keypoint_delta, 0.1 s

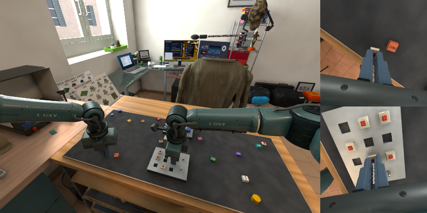R 54 449 322, 0 100 0, 29 -1 96, 5. L -218 448 343, -1 100 0, 98 1 19, 5. Base. Camera 497, 0 53 85, 100 0 0

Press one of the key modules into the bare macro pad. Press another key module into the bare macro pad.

R500510501503500503500500493 L500477502495500498505501500 B500500500
